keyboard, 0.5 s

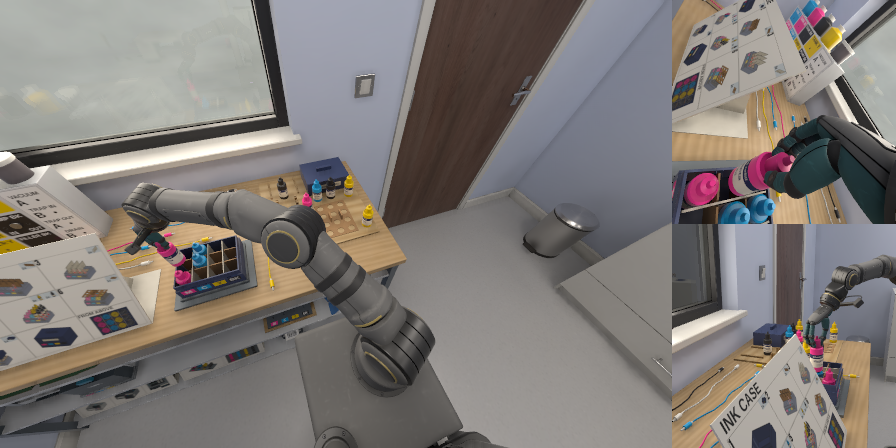R -471 505 340, 0 100 0, -92 0 39, 15, tips 13 25 104, 20 53 105, 5 52 105. Base. Camera 711, 0 78 63, 100 0 0

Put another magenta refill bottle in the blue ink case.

> f3 x15
